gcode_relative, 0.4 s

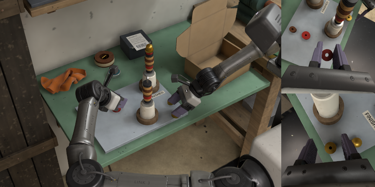R 550 40 865, 27 65 -71, 92 -38 0, 60. L 595 259 978, 20 -68 -71, -96 -28 0, 26. Base. Camera -318 708 1989, 62 -37 -69, -52 -85 -1

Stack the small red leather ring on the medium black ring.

T2 G91 G1 X-0.5 Y-67.4 Z57.0 A0.4 B0.0 C6.7 S0.2
